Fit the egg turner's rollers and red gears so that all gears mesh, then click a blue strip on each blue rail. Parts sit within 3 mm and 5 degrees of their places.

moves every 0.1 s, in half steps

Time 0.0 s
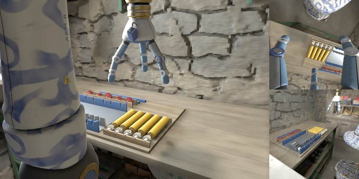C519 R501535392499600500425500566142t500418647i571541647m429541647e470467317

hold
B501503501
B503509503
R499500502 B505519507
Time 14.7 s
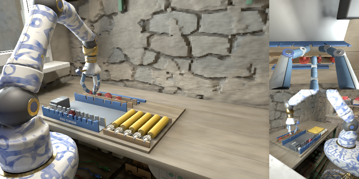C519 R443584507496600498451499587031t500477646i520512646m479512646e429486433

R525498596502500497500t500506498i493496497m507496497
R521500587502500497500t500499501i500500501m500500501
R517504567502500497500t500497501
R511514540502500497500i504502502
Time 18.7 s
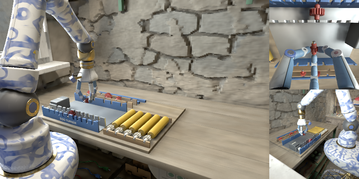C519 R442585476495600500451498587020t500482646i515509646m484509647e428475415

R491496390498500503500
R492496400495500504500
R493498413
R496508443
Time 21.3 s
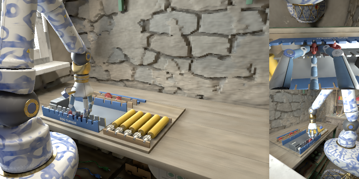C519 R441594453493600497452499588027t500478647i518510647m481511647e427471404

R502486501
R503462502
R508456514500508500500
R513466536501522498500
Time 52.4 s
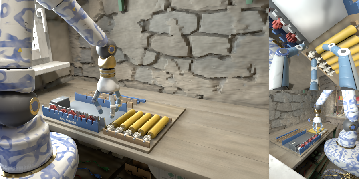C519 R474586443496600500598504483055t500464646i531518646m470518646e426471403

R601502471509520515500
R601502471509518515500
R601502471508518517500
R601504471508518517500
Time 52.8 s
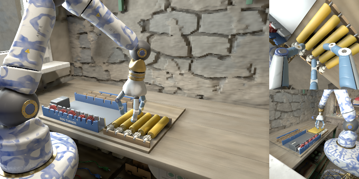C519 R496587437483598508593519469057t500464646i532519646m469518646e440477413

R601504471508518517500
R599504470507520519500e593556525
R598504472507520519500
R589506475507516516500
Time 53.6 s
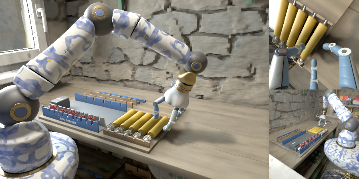C519 R525591429466592520580539455057t500464646i532519646m469518646e473498417

hold
R500500500
R497498501501500498500
hold
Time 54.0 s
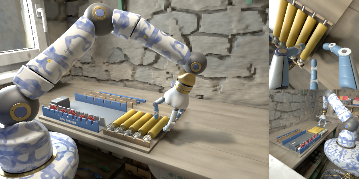C519 R525591429466592520580539454057t500464646i532519646m469518646e473498417

R500500500
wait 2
R495516504
R492530509
R491532511
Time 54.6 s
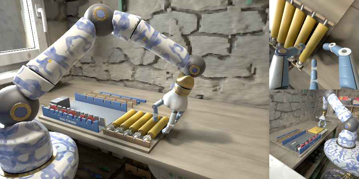C519 R524595430466592520580539454057t500464646i532519646m469518646e473499418

R493524507
R495512504
hold
R500500500
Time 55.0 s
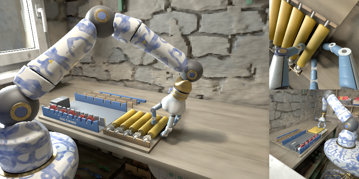C519 R523598431466592520580539454057t500464646i532519646m469518646e473500419

Rt500502500i498499500m502499500
Rt500504500i496498500m504498500
Rt500504500i496497500
Rt500504500i496497500m504498500
Rt500499500i496498500m504498500
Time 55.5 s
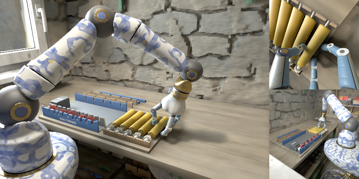C519 R523598431466592520580539454048t500467647i527516646m473516646e473500419

Ri496498500m504498500
Ri496498500m503498500
Ri496498500m503498500
Ri496498500m503498500
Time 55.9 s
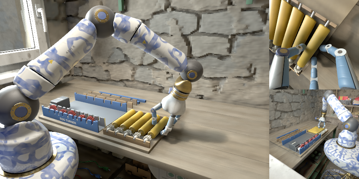C519 R523598431466592520580539454043t500465647i523513646m477514646e473500419

Ri496498500m503498500
Ri496498500m503498500
Ri496497500m503498500
Ri496497500m504498500
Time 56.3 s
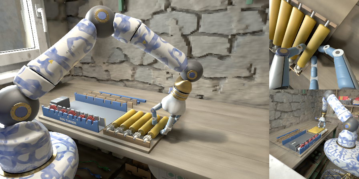C519 R523598431466592520580539454036t500466646i518510646m481511646e473500419

Ri496497500m504498500
Ri496498500m504498500
Ri496497500m504498500
Ri495497500m504498500
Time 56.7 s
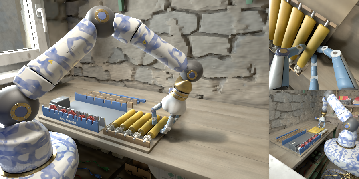C519 R523598431466592520580539454030t500465647i514508647m485509646e473500419

Ri495497499m504498500
Ri494496499m504497500
Rm504497500
Ri495496499m499500500
Ri494496499
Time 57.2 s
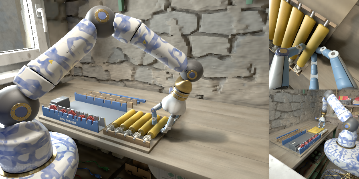C519 R523598431466592520580539454025t500465647i510507648m488507647e474500419

Ri494495499
Rm501499500
Rt500506499i491493494m508495496
Rt500512496i485489488m515491491
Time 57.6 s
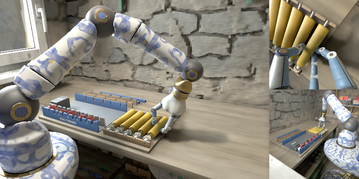C519 R523598431467592520580539454023t500465647i508507648m489507646e474500419

Rt500516495i481486485m518489488
Ri483487487
Rt500516495
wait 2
R500472500
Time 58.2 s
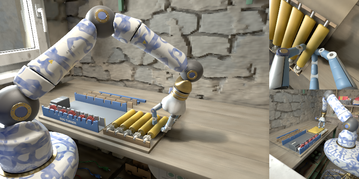C519 R523598431466592520580539454018t500467646i505506646m493506644e473500419

R496444502
R480430509
R463434522
R439458537
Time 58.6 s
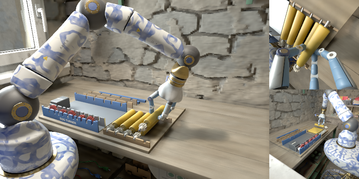C519 R519585433467592520580539454017t500466646i504506646m493506644e466492417

R417486549e436462512
R408498556
R407500557
R407498555
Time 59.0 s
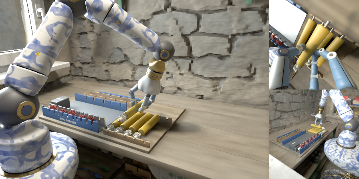C519 R500583445467592520580539454017t500466646i504506646m493506644e452484419

R406498556
R407498557502500501500
R408498556
R407500555
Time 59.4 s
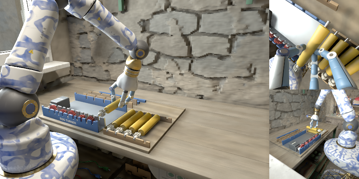C519 R479583458467592520580539454017t500466646i504506646m493506644e439478417

R407500555
R408498556
R408498556
R408498556
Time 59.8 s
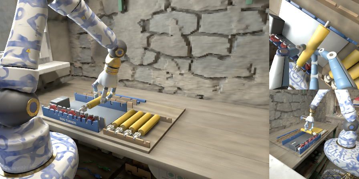C519 R458583470467592520580539454017t500466646i504506646m493506644e431475415

R406498556
R406498556e464500508
R409500554
R417504549
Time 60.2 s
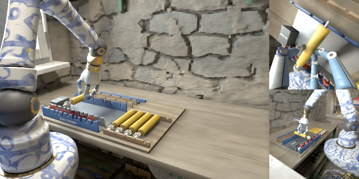C519 R437583482467592520580539454017t500466646i504506646m493506644e423475416

R431508542
R458516526
R484522511
R496516502
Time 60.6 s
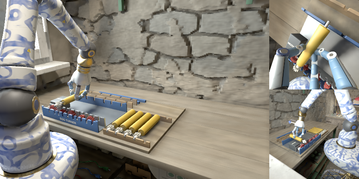C519 R427587488466592520580539454017t500466646i504506646m493506644e420477420

hold
hold
hold
hold
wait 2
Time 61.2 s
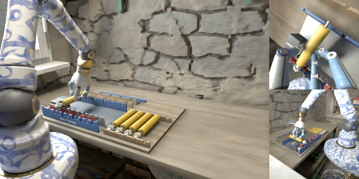C519 R427588488466592520580539454017t500466646i504506646m493506644e420477420

R498508499496498502500
R497516498495496504500
R498520499496496502500
R499520497
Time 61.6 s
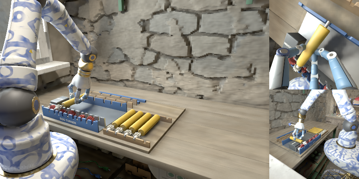C519 R426591488464592517580539455017t500466646i504506646m493506644e420479423

R498520499
R500516500t500512496i488490491m511493493
R500510500t500504499i496496497m504497498
R500504500t500499500i501500500m499500500
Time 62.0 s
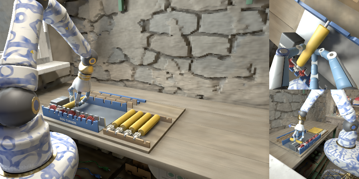C519 R426595488464592517580539455019t500466647i505506646m493506644e421480426

Rt500499500i501501500m499501500
R500500500t500499500i501501500m498501500
Rt500498500i502501500m498501500
Rt500494500i507502500m493503501
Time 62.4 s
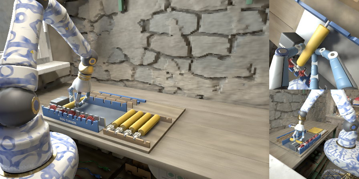C519 R426595488464592517580539455024t500463647i507508646m490507645e421480426

Rt500489500i519508500m482509502
Rt500491500i522510500m480510502
Rt500496500i518509500
R503494499t500501500i510505500m492504500
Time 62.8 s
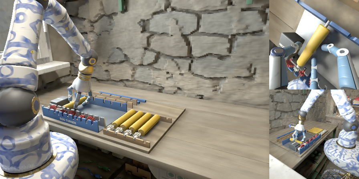C519 R426595488464592517580539455060t500454647i528518646m471517647e421480426

R511474493t500503500
R526458485t500504500i502500500
R552468469t500505500
R578484455t500505500
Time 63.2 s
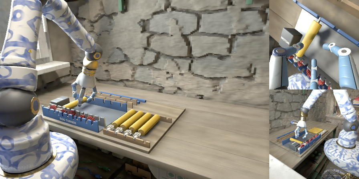C519 R435588483464592517580539455060t500459647i531518646m469518646e423477421

R588494447500500500500t500505500
R589500445
R589502445t500502500
R591500446501502498500e528504501
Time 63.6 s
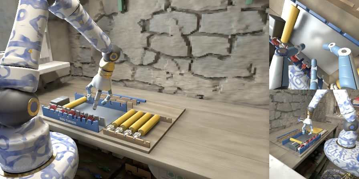C519 R455588471465592518580540455057t500463647i531518646m469518646e430477418

R591500446e531508503
R589500445
R589500445
R591500446
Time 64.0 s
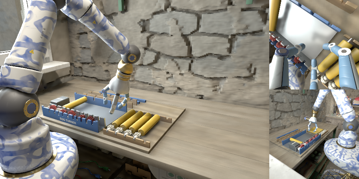C519 R475588459465592519580540455057t500463647i531518646m469518646e438479419

R591500446
R589500445
R589500445
R589500445501502498500
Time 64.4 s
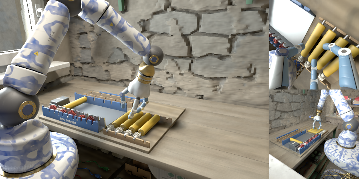C519 R495588447465592519580540455057t500463647i531518646m469518646e450484420

R589500445
R588500447
R579502453
R565506460
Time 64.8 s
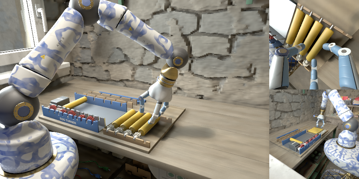C519 R512588437465592520580540454057t500463647i531518646m469518646e463490418

R535516477e527524505
R511522493
hold
R500502500
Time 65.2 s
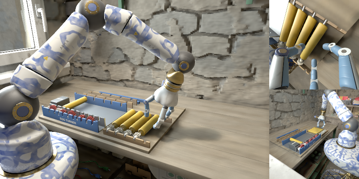C519 R517591434466592520580540454057t500463647i531518646m469518646e467494419

hold
hold
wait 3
R494518506
R489532510501500498500
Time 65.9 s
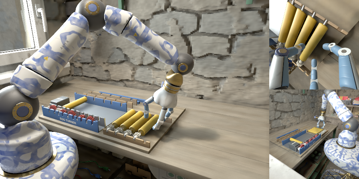C519 R516594435466592520580539454057t500463647i531518646m469518646e467494420

R489532510
R493524507
R497514505
R499504502
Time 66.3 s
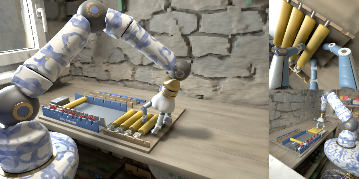C519 R514598436466592520580539454057t500463647i531518646m469518646e467496421

hold
Rt500505500i496498500m504498500
hold
Rt500505500i496498500m504498500
Rt500499500i496498500m504498500
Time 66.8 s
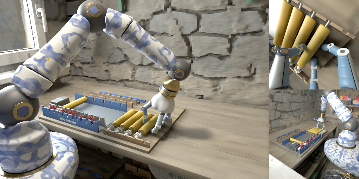C519 R514598436467592520580539454049t500467647i528516646m472516646e467496421

Ri496498500m504498500
Ri496498500m504498500
Ri496498500m504498500
Ri496498500m504498500
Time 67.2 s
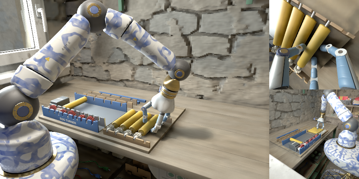C519 R514598436467592520580539454043t500466647i523514646m477514646e467496421

Rt500501500i496497500m504498500
Ri496497500m504498500
Ri496497500m504498500
Ri496498500m504497500
